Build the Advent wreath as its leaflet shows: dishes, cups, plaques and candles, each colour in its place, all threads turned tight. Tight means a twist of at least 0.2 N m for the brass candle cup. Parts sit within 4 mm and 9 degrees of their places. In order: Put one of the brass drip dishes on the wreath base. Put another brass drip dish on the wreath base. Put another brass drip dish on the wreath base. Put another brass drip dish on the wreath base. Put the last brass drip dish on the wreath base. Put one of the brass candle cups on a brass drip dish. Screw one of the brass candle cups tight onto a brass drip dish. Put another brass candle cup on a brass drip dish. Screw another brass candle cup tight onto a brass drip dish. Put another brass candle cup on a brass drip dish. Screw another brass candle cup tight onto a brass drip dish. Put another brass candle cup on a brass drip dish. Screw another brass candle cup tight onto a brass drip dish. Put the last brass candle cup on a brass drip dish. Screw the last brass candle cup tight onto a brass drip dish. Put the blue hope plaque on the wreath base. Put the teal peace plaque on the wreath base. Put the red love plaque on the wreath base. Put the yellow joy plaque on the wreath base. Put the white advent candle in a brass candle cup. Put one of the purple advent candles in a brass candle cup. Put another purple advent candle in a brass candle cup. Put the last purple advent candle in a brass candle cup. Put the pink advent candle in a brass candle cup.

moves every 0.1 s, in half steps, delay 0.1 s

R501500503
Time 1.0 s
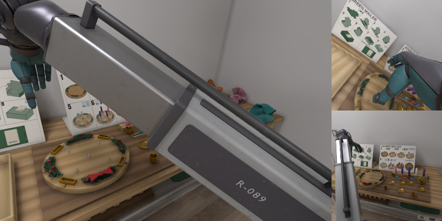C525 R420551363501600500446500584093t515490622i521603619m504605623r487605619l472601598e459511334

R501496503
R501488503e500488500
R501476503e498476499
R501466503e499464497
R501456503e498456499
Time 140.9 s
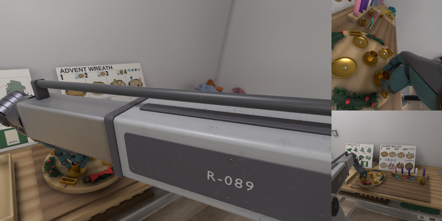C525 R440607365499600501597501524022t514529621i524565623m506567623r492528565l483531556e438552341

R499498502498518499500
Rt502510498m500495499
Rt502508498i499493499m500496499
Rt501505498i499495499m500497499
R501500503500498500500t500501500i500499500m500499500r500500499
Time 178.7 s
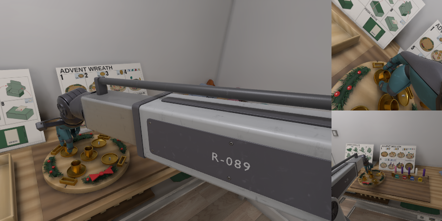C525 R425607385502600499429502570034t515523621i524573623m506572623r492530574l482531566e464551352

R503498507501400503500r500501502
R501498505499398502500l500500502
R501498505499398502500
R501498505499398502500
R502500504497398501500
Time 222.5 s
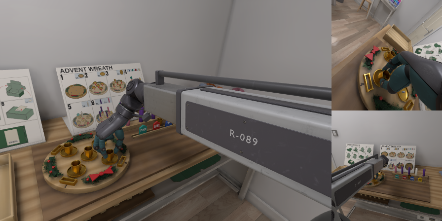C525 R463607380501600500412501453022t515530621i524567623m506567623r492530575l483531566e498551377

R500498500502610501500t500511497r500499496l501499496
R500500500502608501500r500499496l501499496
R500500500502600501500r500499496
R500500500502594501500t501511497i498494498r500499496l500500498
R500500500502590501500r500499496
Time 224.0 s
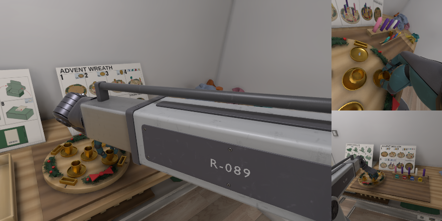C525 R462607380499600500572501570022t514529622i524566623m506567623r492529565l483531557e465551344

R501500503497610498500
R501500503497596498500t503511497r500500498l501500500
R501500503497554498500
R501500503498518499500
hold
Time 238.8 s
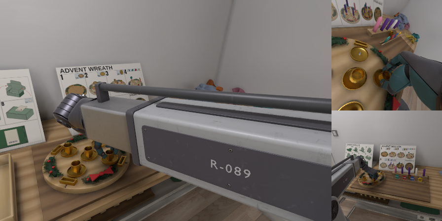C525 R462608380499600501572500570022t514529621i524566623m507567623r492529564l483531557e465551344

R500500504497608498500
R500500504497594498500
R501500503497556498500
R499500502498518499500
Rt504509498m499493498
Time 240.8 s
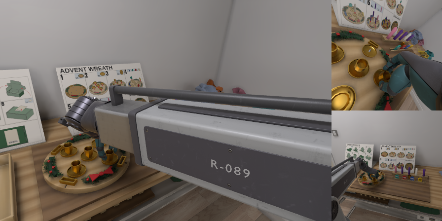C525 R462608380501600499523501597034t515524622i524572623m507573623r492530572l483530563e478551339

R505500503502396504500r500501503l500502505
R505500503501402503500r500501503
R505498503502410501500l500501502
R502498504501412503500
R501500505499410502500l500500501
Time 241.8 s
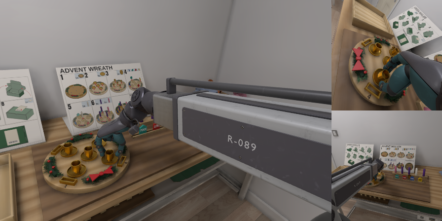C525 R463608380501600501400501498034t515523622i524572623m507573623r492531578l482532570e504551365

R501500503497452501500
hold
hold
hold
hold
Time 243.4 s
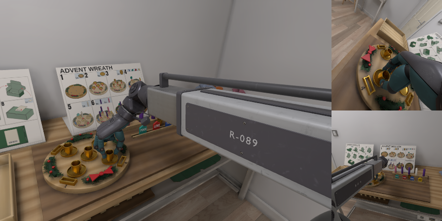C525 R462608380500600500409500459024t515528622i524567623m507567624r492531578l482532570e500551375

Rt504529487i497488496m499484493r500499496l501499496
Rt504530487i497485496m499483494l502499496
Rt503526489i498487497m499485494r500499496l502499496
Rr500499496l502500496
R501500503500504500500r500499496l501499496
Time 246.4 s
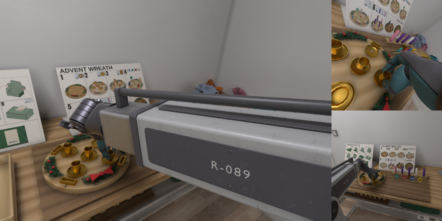C525 R462608380499600501527500596019t507531620i525564622m507568623r492529564l483531557e478551338

hold
Rt518529486m500483493
hold
hold
R501500503500500500500
Rt518530486i497484495m501484493
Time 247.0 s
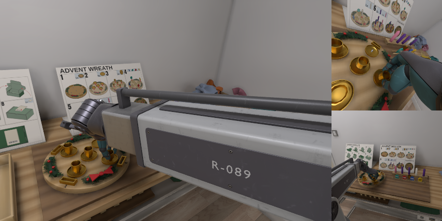C525 R462608380499600501522500598020t510531621i524565622m504565623r492529564l483531557e479551338

hold
hold
R496502502t514528487i497484495m500486493
R493502503498494499500t508514495i498492498m500493497r500500499
R493500503497486498500t499500500i501500500m499500500r500500501l499500500
R493500503498484499500t500499500i500501500m500501500r499500500l499500500
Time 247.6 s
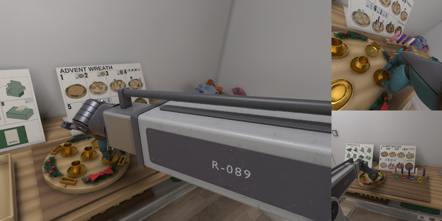C525 R462608380499600500519500598020t511530621i523566622m505565622r492529564l483531557e480551338

R496500502501488498500r500500499l501500500
R496494502t502500500i500501500m501500500r500500499l501500500
R499488502498502499500t502499500i500501500m500500499
R501480503498508499500t502495499i500505500m500504499r500500501l500500502
R502474504500512500500t503490500i500509500m500508499r500500503l500501505
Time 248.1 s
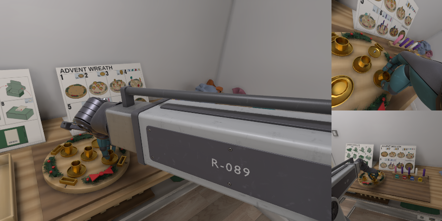C525 R461606380500600500512500599026t511527621i524568623m505569623r492529564l483531556e481550338

R508472514500516500500i500510501m501509500r499501509l500500506
R516474531500518500500t502495501i500506500m501505500l500501509
R530484555500518500500i500502500l500500505
R540494578500516500500t501500501i500499500r500501503
R549500593500516500500i500498500m500499500r500501503l500501502
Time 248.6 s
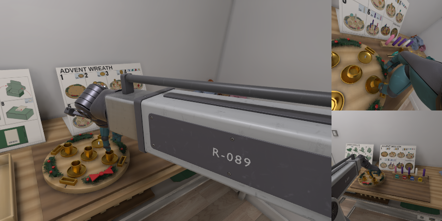C525 R465600386500600500526500597044t514518622i524578623m506577622r491530574l482531565e480545344

R556504604500518500500r500501503l500501502
R559504608500520500500r500501503l500501505
R557502607501520498500
R558502610501520498500
R557504607501518498500
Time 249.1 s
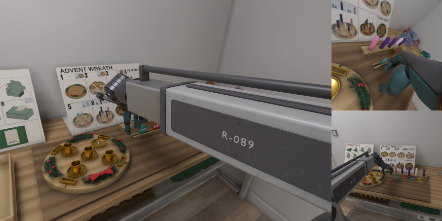C525 R479600413500600499542501591043t515518622i524576623m506576622r491531578l482532569e487545369

R559504608501520498500
R559502608503520499500
R557502607502518501500
R555504603500518500500
R547512589501516498500
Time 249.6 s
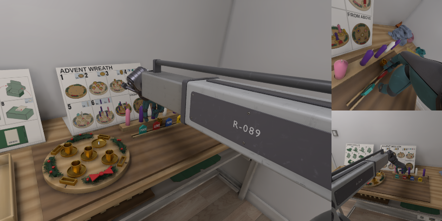C525 R495601442500600499558501582043t515518622i524576623m506576622r491531578l482532570e495546397

R536520568503512499500
R522528541503508499500
R510532518
R504522505
R500508500500500500500
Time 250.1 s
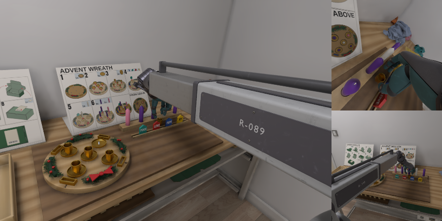C525 R503607457500600499566500575043t515518622i524576623m506576622r491531578l482532570e499552413

R500500500
hold
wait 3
R500498500
hold
R500500500
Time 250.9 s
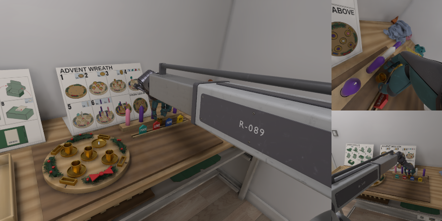C525 R504608457500600499566500575043t515518622i524576623m506576622r491531578l482532570e499552413

hold
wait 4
R502514501t500504500i500496500m500497501
R503526502502500501500t501505499i500497500m500499500r500500499
R503528502t502518495i499491499m500492498r500499496l501500498
R503522499t500501500i500499500m500498500r500500499l500500501
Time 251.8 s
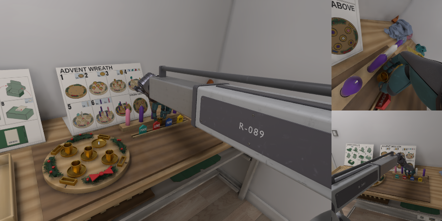C525 R504612457500600500566500576036t515522622i524573623m506574623r491531578l482532570e499555412

Rt500507498i500495499m500495499r500500499l501500500
R500502500t499492502i500503500m500502501r500500501l500500502
Rt499495501
hold
Rt500501500i500501500m500499500
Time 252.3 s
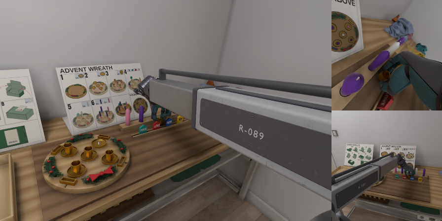C525 R504614457500600500566500575033t515523622i523572623m506572623r491531578l482532570e499557412

Rt500506500i500496500m500495500
R501500503t500509500i500493500m500492500
Rt500504500i500491500m500496500
Rt500499500i500497500m500501500
Rt501503499i500502500m500498499
Rt501509498i500501500m500496499r500500497l501500499
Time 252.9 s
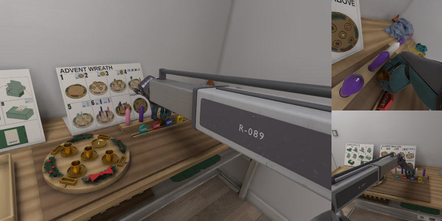C525 R504614457500600500566500575025t515527622i524566623m506568623r491531578l482532570e499557412

Rt501510498i500499500m500495499r500499496l501499496
Rt500505499i500499500m500497500r500499496
Ri499497500m500496499r500499496l501499496
Rt500506498i499497499m500495498r500499496l501500496
Rr500499496l501500496
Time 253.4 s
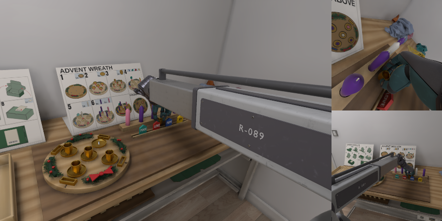C525 R504614457500600500566500575024t515529622i524568623m506568623r492530575l483531566e499557412

R500494500t501509498i500496499m500494498r500499496l501500496
R500484500r500499496l501500497
R500466500r500499496l501500497
R498450499498496499500t500509498r500499496
R490432489498480499500t500509497m500493498r500500496l500500498
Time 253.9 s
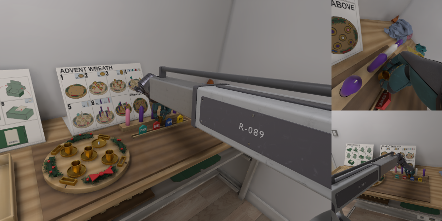C525 R504610457500600500566500575023t515529622i524567623m506567623r492529569l484531560e499554412

R477424479500460500500t500511497i499495499r500500496
R465448465500434500500t501512496m500492498
R455480454500414500500r500500497
R451496449500406500500
R448500450500402500500l501500500
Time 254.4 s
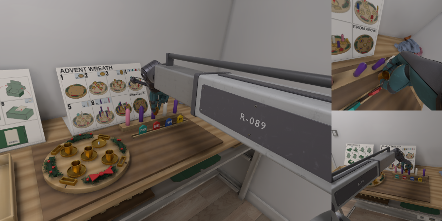C525 R497596450501600499525500597022t515530622i524567623m506567623r492528565l483531557e504542401

R450502451501402503500
R452502452501404503500
R452500452499406502500
R450500451499404502500
R449500453499402502500
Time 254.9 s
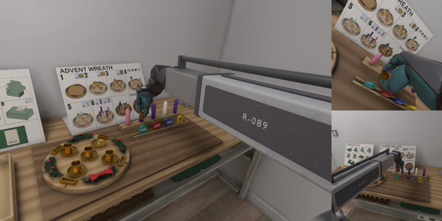C525 R483596436501600500440501580022t515530622i524567623m506567623r492528565l483531557e512542394

R451502454499404502500
R449502453497402501500
R449502453497402501500
R448500455497402501500
R448500455497404501500
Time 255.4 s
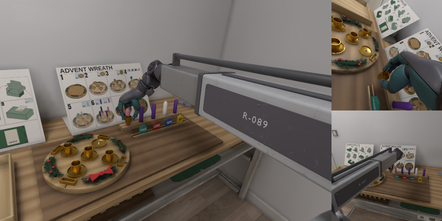C525 R469596423501600501400501501022t515530622i524567623m506567623r492528565l483531557e507542404

R449500453496404500500
R447502452496402500500
R448502455497404498500
R448502455498406499500
R455508459498416499500
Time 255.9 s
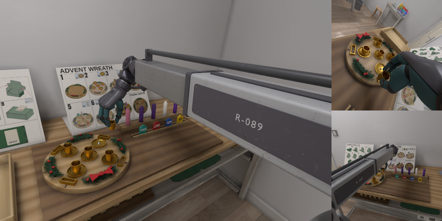C525 R455596410500600501437501422022t515530622i524567623m506567623r492528565l483531557e483542413

R461518465497428498500
R474530477497452498500
R486534489498476499500
R495524497500490500500
hold
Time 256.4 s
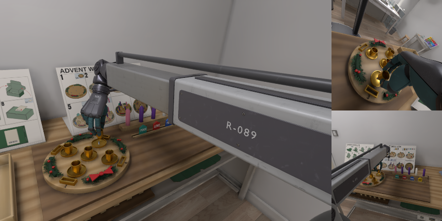C525 R447602403500600500487500401022t515530622i524567623m506567623r492528565l483531557e462547411

Rm499491496r500501498
hold
hold
hold
hold
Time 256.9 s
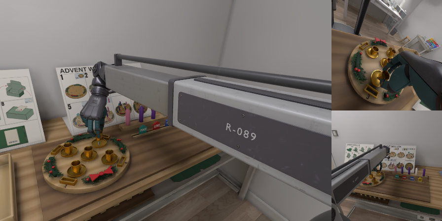C525 R446603402500600500488500401022t515529622i523567623m505566623r492529564l483531556e461548411

hold
R503500499
R502504497t500512496m500493497
R499506497
R498506499
R500506500
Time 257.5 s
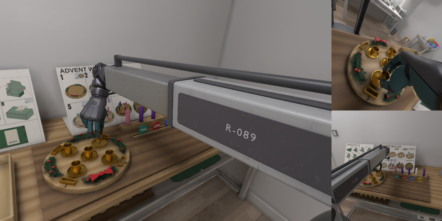C525 R446604402500600500488500401022t515529622i523567623m505566622r492529564l483531556e461549411

R502506501
R502506501
R502506501
R502506501
R502506501
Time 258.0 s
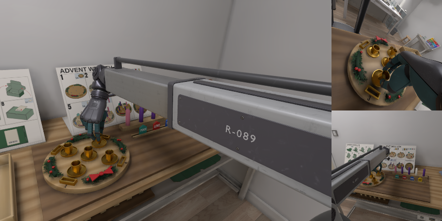C525 R446606402500600500488500401022t515529622i523567623m505566622r492529564l483531556e461551411

R502506501
R502506501
R500504500
hold
R502500501
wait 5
R500500500500508500500
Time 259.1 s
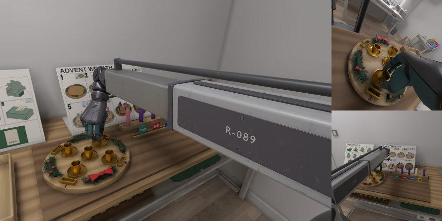C525 R446607402500600500488500401022t514529622i523566623m505566622r492529564l483531556e461552411

R500500500500544500500
R502500501499584502500
R503500499499602502500
R503500499499606502500
R501500498499606502500
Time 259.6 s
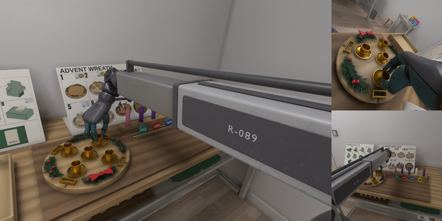C525 R446607402501600500440500420022t514529622i524566623m506566622r492529564l483531556e474552406

R501500498500606500500
R501500498502606501500
R500500500502606501500
R500500500502606501500t504513496m501493498
R499500497502606501500
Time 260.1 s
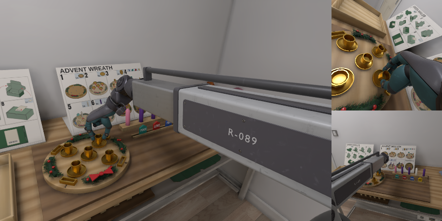C525 R446607401501600499400501506022t513529622i524566623m505566622r493529564l483531556e488551384

R499500497502602501500
R498500499502600501500
R497500498502596501500
R497500498501596498500
R497500501501600498500
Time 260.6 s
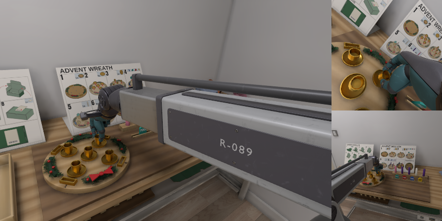C525 R446607401499600499447501585022t513530621i524567623m507567623r493529564l483531556e481551363

R497500501501604498500t504511497
R497500501501606498500t505511497m499490497
R496500502499606497500
R496500502499608497500
R496502502499608497500
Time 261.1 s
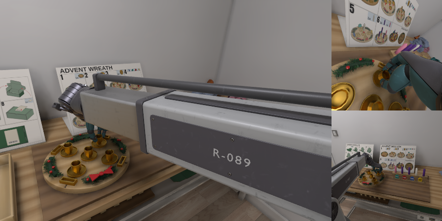C525 R446607401499600500539501592022t515530622i524567623m506567623r493529564l483531556e458551360

R498500503498606499500
R498500503497606498500
R498502503497604498500
R500500504497608498500t501511497i499494499m500492498
R500500504498580499500
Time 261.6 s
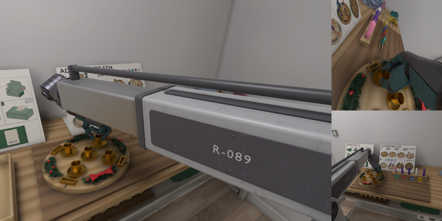C525 R446607401499600501598501517022t516530622i524568623m506566623r493529564l483531556e438552377

R501500503498536499500
R501500503
hold
Rt500511496m500493497
Rt500505499i500497500m500496499r500500499
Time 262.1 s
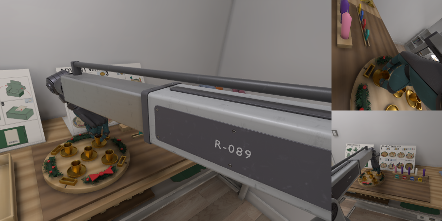C525 R446607402500600500598500482022t516530622i524567623m506566623r493529564l483531556e436552387

R499502502500498500500t501500500i500501500m500499500r500499500
R501500503500494500500t500499500m500501500r499500500
R501500503500492500500t500499500r500500499
R501500503499466502500t500499500i500501500m500501500r500501499
R502500504500428500500t500498500i500502500m500501500
R502500501500404500500t500494500i500505500m500505500r500500501l500500501
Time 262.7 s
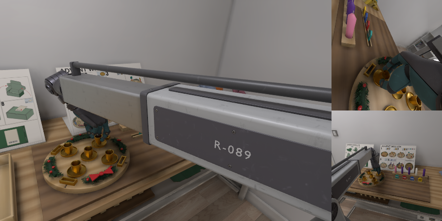C525 R446607402500600500600500494026t516528622i524569623m505569623r493529565l483531557e437552384

R501500498500394500500m501505499r499501505l499500502
R503498499502394501500i500502500m501503499r499501506l499501507
R501498498502396501500i500499500l500500508
R501498498502394501500m500499500r499501508l500501510
R503500499503394502500t499500500r500501503l500500505
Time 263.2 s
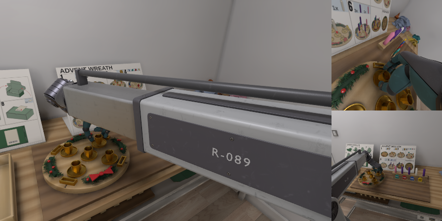C525 R446607402500600499563501578035t516523622i524573623m506573623r492530571l482531562e450551364

R503500499503394502500r500501503l500500504
R503498499502396501500r500501502l500501502
R504498500501398503500l500501502
R505500503501402503500r500500502l500501502
R505500503501404503500l500501502
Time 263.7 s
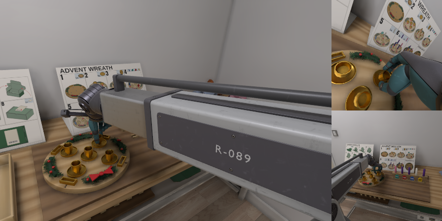C525 R446607401501600499471501596035t515523622i524572623m506573623r492532577l482531569e475551360

R502498504501404503500
R502498504499402502500
R502498504499400502500
R502498504499398502500
R502500504499396502500
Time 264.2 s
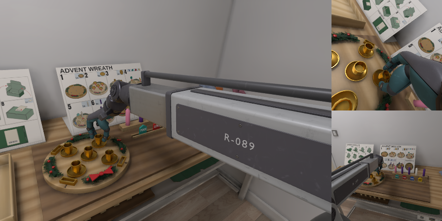C525 R446607401502600500406501535035t515523622i524572623m506573623r492531578l482532570e488551376

R501500505497394501500
R500498504497392501500
R500498504497394501500
R501498503496396500500
R501500503497394498500
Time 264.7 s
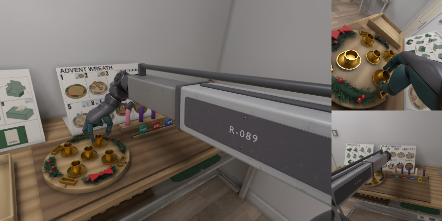C525 R447607402500600502419501442035t515523622i524572623m506573623r492531578l482532570e481551400

R500500504498392499500
R500498504498406499500
R499498502497446498500
hold
hold
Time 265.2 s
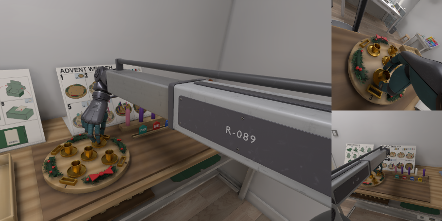C525 R447607402499600500487500401035t515523622i524572623m506573623r492531578l482532570e462552411

hold
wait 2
Rt500504500i500496500m500497500
R500498500t500505500i500495500m500493500
Rt500505500i500495500m500495500
R502498501500506500500t500505500i500495500m500495500
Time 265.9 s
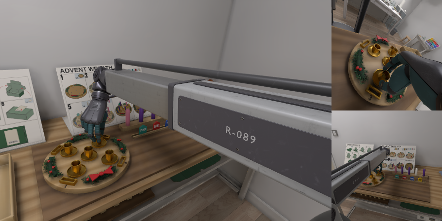C525 R446607402500600499488499401027t515526622i524568623m506569623r492531578l482532570e461552411

R502500501500544500500t500504500i500495500m500501500
R502500501500584500500t500501499i500498499m500498499
R504500500500604500500t501505498i499497499m500496498r500499498l501500499
R503500499502606501500t502510497i498494499m500494498r500499496l501499496
R503500499501608503500t503512496i498493498m500493498l502499496
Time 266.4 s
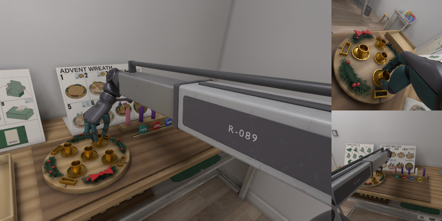C525 R447607402501600500433500426023t514528622i524566623m506568623r492531578l482532570e473552407

R502498501501608503500r500499496l502499496
R500498500499610502500r500499496l501499496
R500500500502608501500t502511497r500499496l501499496
R500498500502608501500r500499496l501499496
R500498500502606501500i499493499r500499496l501500496
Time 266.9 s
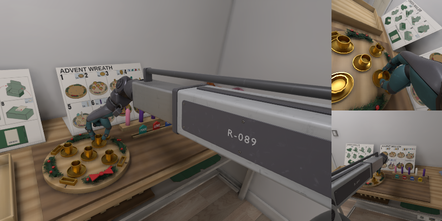C525 R446607401501600499401501517022t515529621i524566623m506567623r492530572l484530563e488551384

R500500500502602501500
R500500500502598501500r500499496l500500498
R498500499502598501500
R498500499502598501500r500500496l500501498
R497500501501600498500
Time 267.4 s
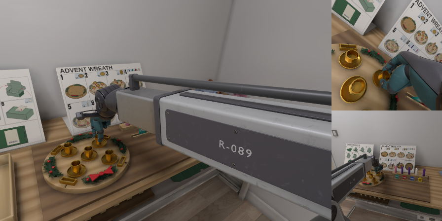C525 R446607401500600499455501589022t514530621i524566623m506568623r492528567l484530558e481551363

R499500502501602498500
R499500502501606498500m499493498r500500497
R498500503501608498500
R498500503499608497500
R501500503498608499500
